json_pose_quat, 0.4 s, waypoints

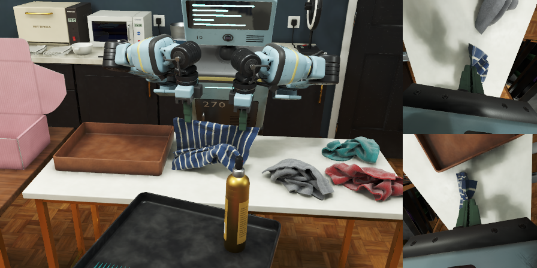R 515 -110 983, -7 2 -100, -99 13 8, 2. L 536 64 972, -8 1 -100, 99 -13 -8, 2. Base. Camera 1674 38 1477, -90 -8 -43, -9 100 1
{"right": {"position": [0.515, -0.110, 0.983], "rotation": [0.022, 0.657, -0.753, -0.031], "gripper": 0.002}, "left": {"position": [0.536, 0.064, 0.972], "rotation": [0.032, -0.751, -0.659, 0.028], "gripper": 0.002}, "base": [0.000, 0.000, 0.000]}

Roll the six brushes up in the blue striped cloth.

{"right": {"position": [0.513, -0.110, 0.973], "gripper": 0.004}, "left": {"position": [0.534, 0.065, 0.954], "gripper": 0.003}}
